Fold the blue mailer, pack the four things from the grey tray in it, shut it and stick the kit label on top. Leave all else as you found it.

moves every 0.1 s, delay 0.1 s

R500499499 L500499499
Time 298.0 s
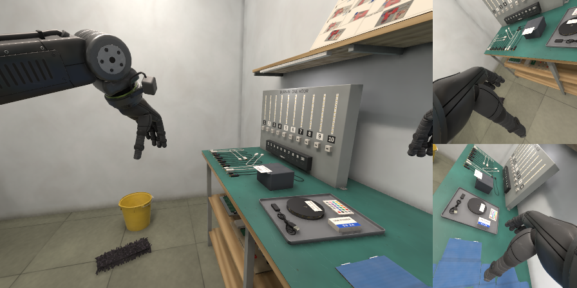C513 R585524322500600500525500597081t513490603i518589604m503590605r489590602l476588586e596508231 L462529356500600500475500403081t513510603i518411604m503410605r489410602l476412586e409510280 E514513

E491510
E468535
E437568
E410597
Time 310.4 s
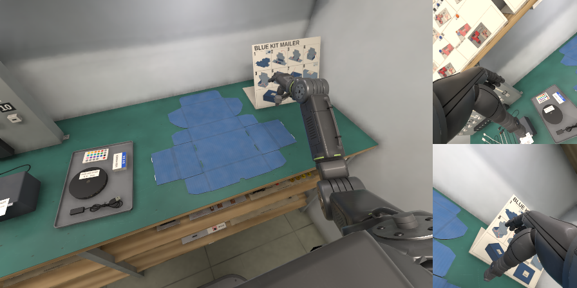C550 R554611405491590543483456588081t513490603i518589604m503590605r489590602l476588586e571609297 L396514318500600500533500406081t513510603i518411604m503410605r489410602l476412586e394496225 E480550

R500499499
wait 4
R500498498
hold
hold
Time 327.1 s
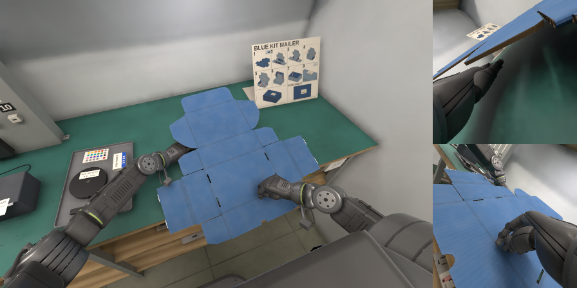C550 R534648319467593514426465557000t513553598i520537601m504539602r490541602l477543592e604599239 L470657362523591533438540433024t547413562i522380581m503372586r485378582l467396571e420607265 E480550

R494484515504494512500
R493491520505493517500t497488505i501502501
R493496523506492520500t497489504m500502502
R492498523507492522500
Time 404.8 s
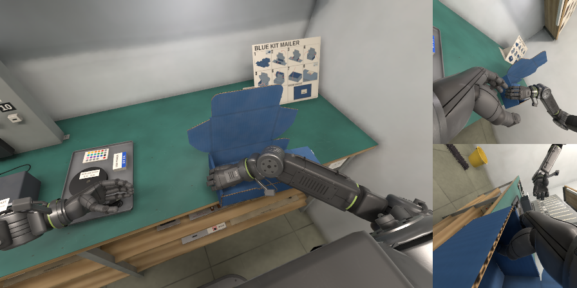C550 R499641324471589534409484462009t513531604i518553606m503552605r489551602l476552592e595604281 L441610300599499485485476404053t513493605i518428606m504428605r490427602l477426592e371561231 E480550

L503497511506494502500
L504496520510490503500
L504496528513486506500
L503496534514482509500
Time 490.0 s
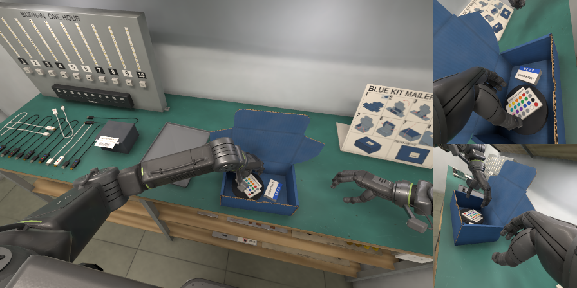C550 R587630312460591512446466576034t513516605i518563605m504563605r489564602l477565592e622575220 L523638330501600500415501448062t513498605i518424605m503423605r490423602l477423591e430604301 E512550

L432489497499488501500t500499500m500502500r500502500l499501500
L430494499499487501500t500498500m500501500r500502500l500501500
L429497502499486500500t500493500i500504500m500503500r500504500l500503500
L429500506500486500500t500498500i500503500m500504500
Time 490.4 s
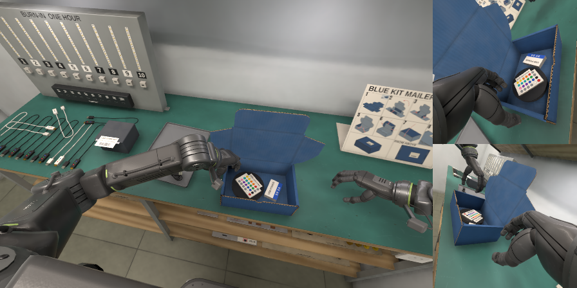C550 R587630312460591512445466576034t513516605i518563605m504563605r489564602l477565592e622575220 L503633329501600500422501437056t513495605i518426605m503425605r490425602l477425592e413600296 E512550

L430502511500486500500t500497500i500503500m500502500r500504500l500503500e447470474
L431505515500486501500i500502500m500502500r500502500
L433507520500485501500t500501500i500501500m500501500r500504500l500503500
L434508524500485501500t500496500i500503500m500502500
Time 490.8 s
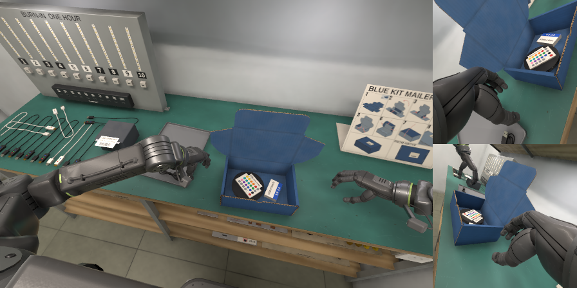C550 R587630312460591512446466576034t513516605i518563605m504563605r489564602l477565592e623575220 L481633333501600500433501426049t513491605i517430605m503428605r490430602l477429592e395592288 E512550

L436510527500485501500t500499500i500502500m500502500r500502500l500503500
L437510529500485500500t500496500i500504500m500505500r500502500
L438511530500485500500t500496500i500505500m500505500r500504500l500504500
L438511530500485500500m500505500
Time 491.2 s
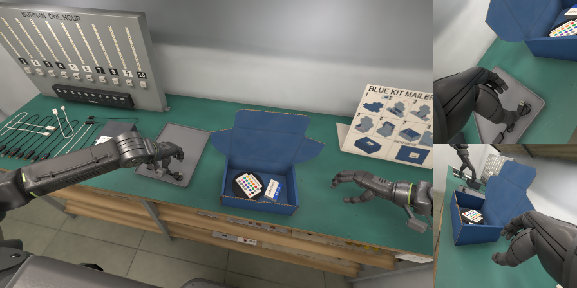C550 R587630312460591512445466577034t513516605i518563605m504563605r489564602l477565592e623575220 L460637342500600500447500415044t513489605i517433605m503431605r490433602l477432592e385583281 E512550

L443510527500487501500t500499500i500501500m500501500r500503500l500503500
L452508522500489501500t500494499i500503500m500502500
L466505516501492501500t500498500i500501500m500502500
L480503508501495500500t500497500i500502500
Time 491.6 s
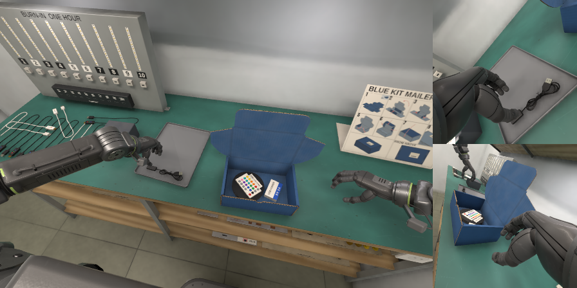C550 R587630312460591512445466577034t513516605i518563605m504563605r489564602l477565592e623575220 L442640351500600499460500408036t513485605i517437605m503435605r490437602l477435592e381578278 E512550

L491501503t500501500i501500500
Li501500500m500501500
Li500499500
hold
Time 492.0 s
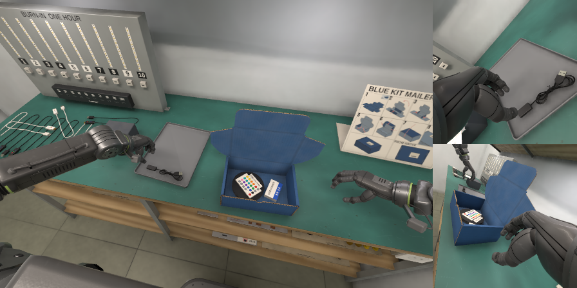C550 R587630312460591512445466577034t513516605i518563605m504563605r489564602l477565592e623575220 L437641354500600500464500407033t513484604i518438605m503438605r490437602l477436592e380577277 E512550

Li499500500
hold
hold
L501500499
hold
hold
L500499499
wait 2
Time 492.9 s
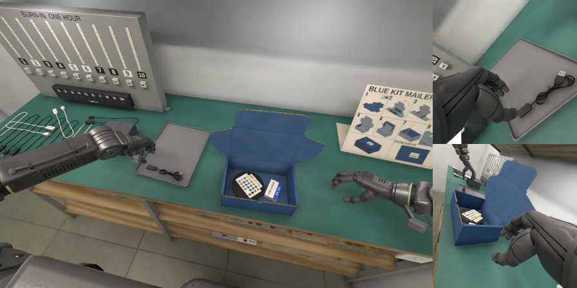C550 R587630312460591512445466577034t513516605i518563605m504563605r489564602l477565592e623575220 L437641354500600500464500407033t513484604i517438605m503438605r490437602l477436592e380577277 E512550

L500507499500496500500t500497500i500501500m500501500r500502500l499501500
L500515500500491500500t500493499i500504499m500502499r500503500l499503500
L500526500500485500500t500499500i500501500m500501500l500502500
L499532501500483500500t500496499i500503500m500502500
L499535501500486500500t500502501i500500501
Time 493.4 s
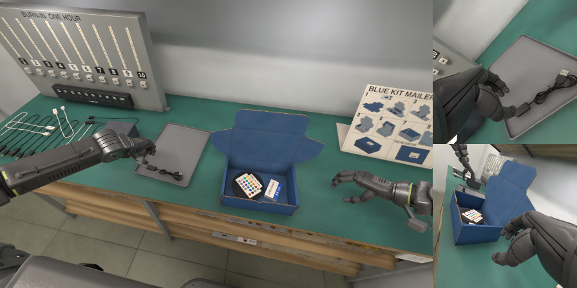C550 R587630312460591512445466577034t513516605i518563605m504563605r489564602l477565592e623575220 L437645354500600500472500404027t513480604i517440605m503439605r490439602l477438592e382580277 E512550

L500535500t500496500i500501500m500501500
L500530499500496501500t500502500i500499500
L500522499
L500513499
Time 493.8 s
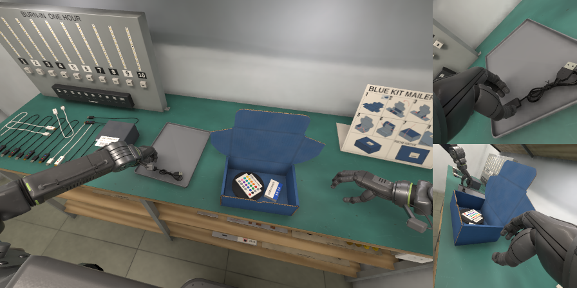C550 R587630312460591512445466577034t513516605i518563605m504563605r489564602l477565592e623575220 L437656354500600499484500401025t513479604i517441605m503440605r490440602l477438591e386588277 E512550

hold
hold
Lt500498500i501503500m500502500r500502500l500503500
Lt500496500i501505500m500505500r500505500l500505500
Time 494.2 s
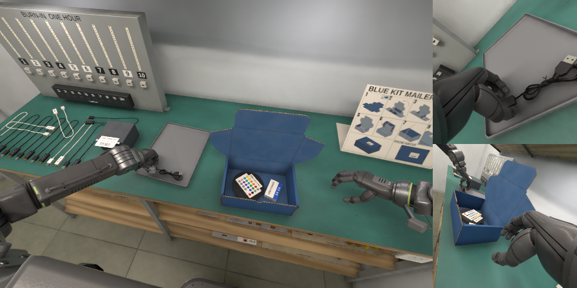C550 R587630312460591512445466577034t513516605i518563605m504563605r489564602l477565592e623575221 L437660354500600500484500401028t513481604i517440605m503441605r490440602l477438591e387590277 E512550

L499501498l500505500
Lt500497500i500505500m500505500r500505500l500505500
L499501498500500500500t500497500i500505500m500505500r500505500l500505500
Li500506500m500505500r500505500l500505500
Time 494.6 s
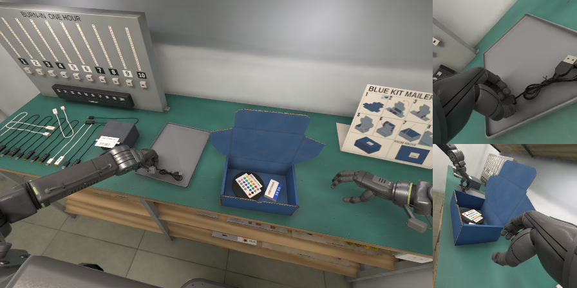C550 R587630312460591512445466577034t513516605i518563605m504563605r489564602l477565592e623575220 L437659354500600500484500401020t513477604i518444606m503446605r490445602l477444592e387590277 E512550

Lt500502500i500506499m500505500r500505500l500504500
Li500507500m500500499r500505500l500504500
Li500506500m500499500r500505500l500504500
Li500505500r500505500l500504500
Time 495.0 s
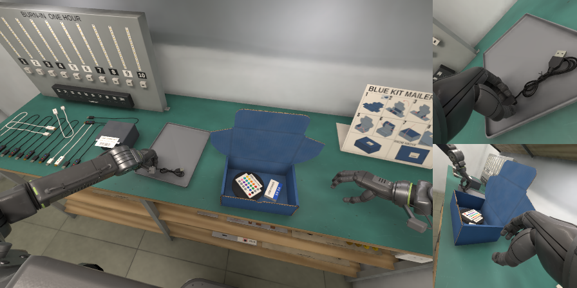C550 R587630312460591512445466577034t513516605i518563605m504563605r489564602l477565592e623575220 L437659354500600500484500401017t513479604i518450606m503450605r490451602l477450592e387590277 E512550

L500501498i499507499r500506500l500505500
Lt500496500i499504499m500501500r500503500
Lt500490498i499505498m500502499r500502499
Lt501484496i500506497m500503498
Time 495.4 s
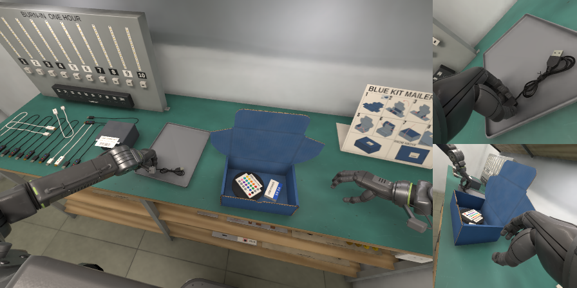C550 R587630312460591512445466577034t513516605i518563605m504563605r489564602l477565592e623575220 L437659354500600500484500401017t513480605i517453606m503449605r490455603l477455592e387590277 E512550

Lt500484496i500507497r500502499
Li500509497m500503500l500501500
L500501498m500502500
Lr501504498
L500501497
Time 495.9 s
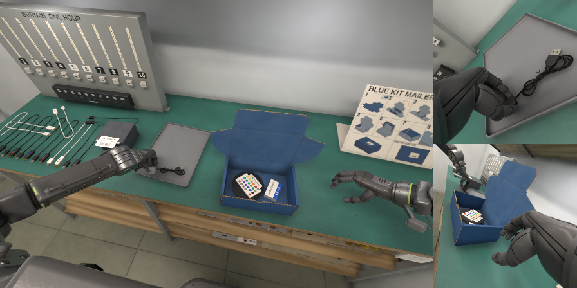C550 R587630312460591512445466577034t513516605i518563605m504563605r489564602l477565592e623575221 L437659354500600500485500401013t514478604i518453606m503452604r489455603l477456592e387590277 E512550

hold
L499500497
L499495498r500502499
L500488498
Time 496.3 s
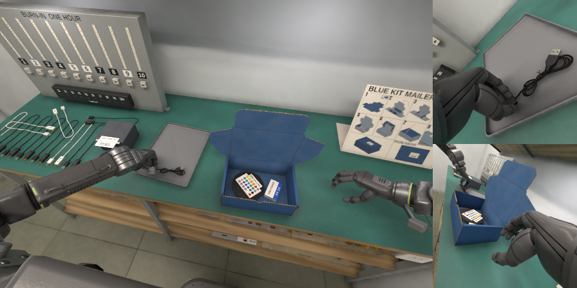C550 R587630312460591512445466577034t513516605i518563605m504563605r489564602l477565592e623575220 L437659354500600500484500401013t514478604i519453606m503452604r490455602l477456592e386590277 E512550

L500476499
L500468499
L500473499e493484503
hold
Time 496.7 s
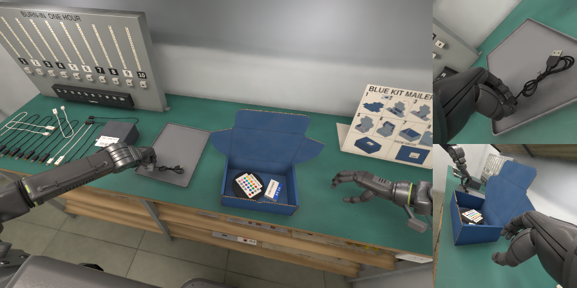C550 R587630312460591512445466577034t513516605i518563605m504563605r489564602l477565592e623575220 L437654353500600500484500401013t513478604i519453606m503452604r489454602l477456592e385587277 E512550

hold
hold
hold
L514489490500502499500
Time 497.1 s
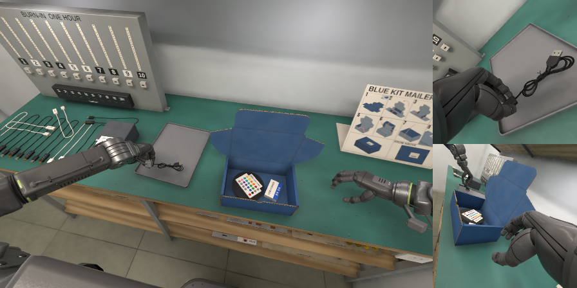C550 R587630312460591512445466577034t513516605i518563605m504563605r489564602l477565592e623575220 L437650353500600500484500401013t513478604i519453606m503452604r489454602l477456592e384584277 E512550

L528479480500503499500
L542469471500505500500
L548465467500505500500
L552463466500506500500
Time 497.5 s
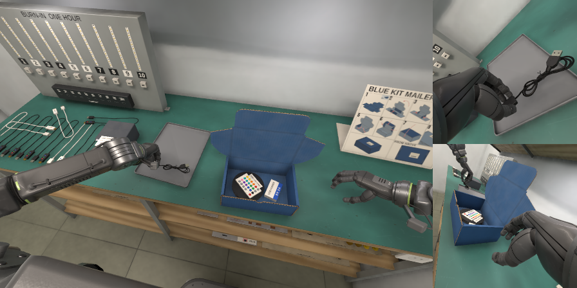C550 R587630312460591512445466577034t513516605i518563605m504563605r489564602l477565592e623575220 L446643347500600500481500402013t513478604i519453606m503452604r489454602l477456592e383584277 E512550

L553464466500506500500
L557467469500506500500
L560471473499506500500e531522528
L565478479499505499500e537507545
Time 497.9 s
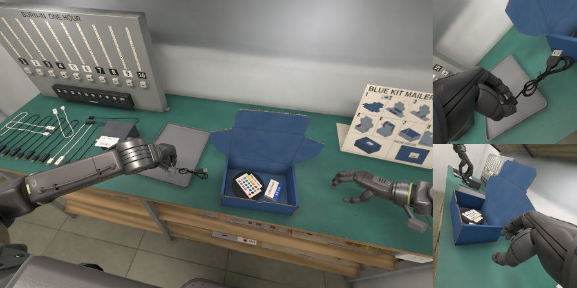C550 R587630312460591512445466577034t513516605i518563605m504563605r489564602l477565592e623575220 L464632337500600500475500403013t513478604i519453606m503452604r489454602l477456592e387588280 E512550

L568484485500505499500e541479564
L570491492e548462573
L569496497500503500500e557456571
L569500500e565462561
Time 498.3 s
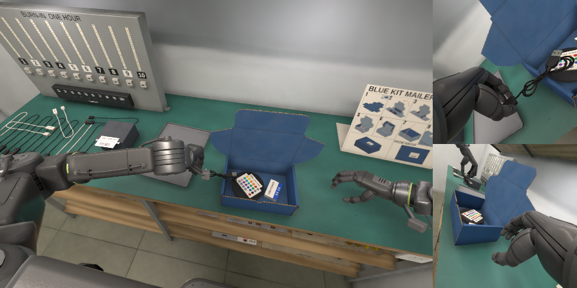C550 R587630312460591512445466577034t513516605i518563605m504563605r489564602l477565592e623575220 L486627332501600500470500405013t513478604i519453606m503452604r489454602l477456592e400586298 E512550

L569501501500502500500e571469549
L569502501500502500500e574473539
L567505502500503500500e574474530
L554518503e563480520
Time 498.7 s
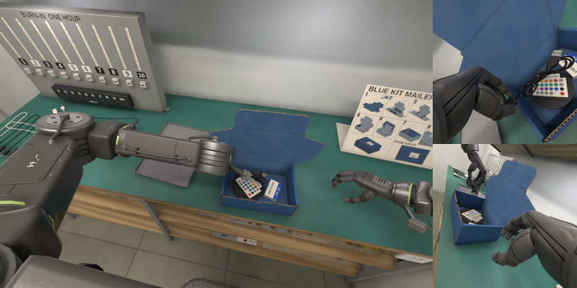C550 R587630312460591512445466577034t513516605i518563605m504563605r489564602l477565592e622575220 L509629332500600500468500405013t513478604i519453606m503452604r489454602l477456592e423575315 E512550

L536532504e547492510
L519543505e529509501
L507549505e517520496
L501547504e511523494
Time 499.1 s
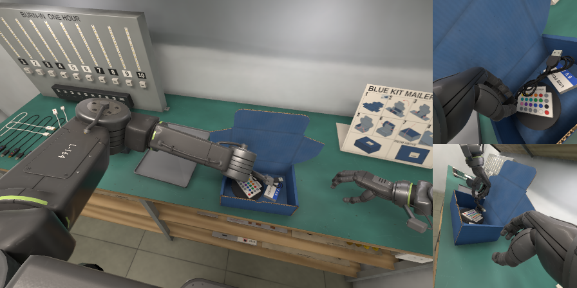C550 R587630312460591512446466577034t513516605i518563605m504563605r489564602l477565592e622575220 L521639334499600500467500406013t513478604i519453606m503452604r489454602l477456592e440571320 E512550

L499541503
L499532501
L499524500t499488497i499508497
L498515499t500496499i499503499r500501500
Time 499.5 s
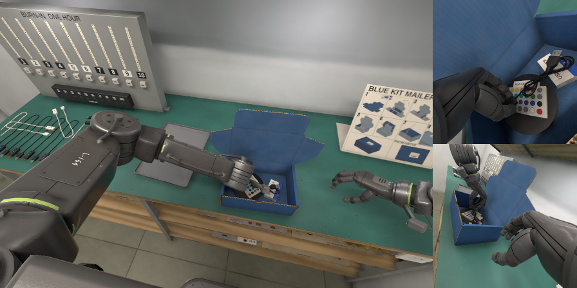C550 R587630312460591512445466577034t513516605i518563605m504563605r489564602l477565592e622575220 L522652335500600500467500406013t513478604i519453606m503452604r489454602l477456592e443578318 E512550

Lt500501500i500499500m500499500r500499500
Lt500501500i500499500l500498500
L499500499t500501500i500498500m500497500r500498500l500497500
Lt500502500i500498500m500497500r500497500l500497500
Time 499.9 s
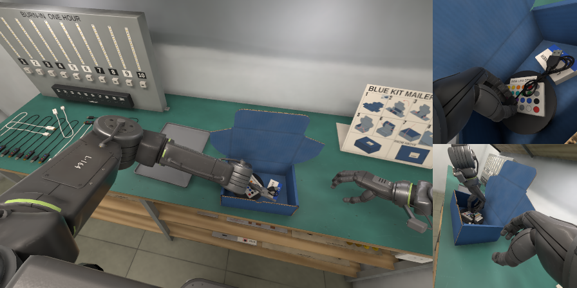C550 R587630312460591512445466577034t513516605i518563605m504563605r489564602l477565592e622575220 L522655335500600500467500406016t513480604i519451606m503451604r489453603l477455592e443581317 E512550

Lt500505500i500494500m500493501r500494500l500494500
Lt500506500i500486499m500491501r500490499l500490500
Lt499503500i500485499l499490500
Lt499499500i499490499m500495500r500492500l500491500
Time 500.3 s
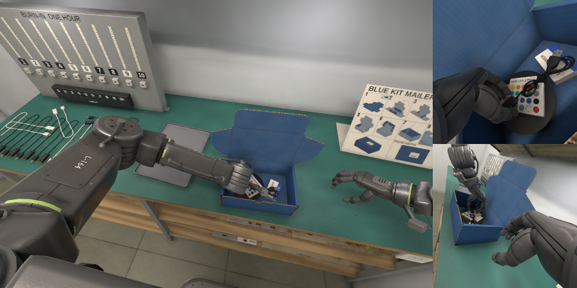C550 R587630312460591512445466577034t513516605i518563605m504563605r489564602l477565592e622575220 L522655335500600500467500406029t513485604i518442606m503443605r489445602l477447592e443581317 E512550

Lt499497500i499499500m500498500l500493500
Lt500497500i499503500
Li500504500
hold
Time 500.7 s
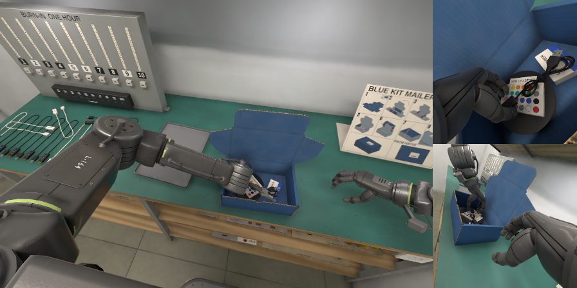C550 R587630312460591512445466576034t513516605i518563605m504563605r489564602l477565592e622575220 L522655335500600500467500406030t513482604i517438605m503440605r489440602l477438592e443581317 E512550

L499498500
L499490500
L499478499
L498463497e495479507
L498453494e494474508
